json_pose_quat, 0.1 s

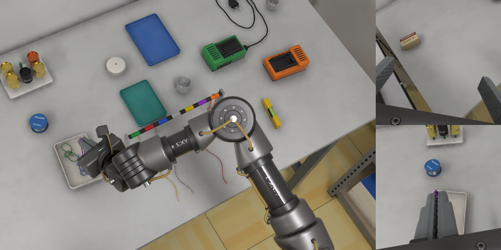R 602 98 189, 76 27 -59, 34 -94 0, 2. L 283 542 204, 80 -28 -52, -54 -72 -43, 110. Camera 27 201 1511, 36 -26 -90, -39 -91 10
{"right": {"position": [0.602, 0.098, 0.189], "rotation": [0.077, -0.878, -0.155, -0.446], "gripper": 0.002}, "left": {"position": [0.283, 0.542, 0.204], "rotation": [0.046, -0.792, 0.368, -0.485], "gripper": 0.110}}

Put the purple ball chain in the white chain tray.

{"right": {"position": [0.601, 0.105, 0.188], "rotation": [0.078, -0.878, -0.155, -0.446], "gripper": 0.000}, "left": {"position": [0.282, 0.541, 0.204]}}
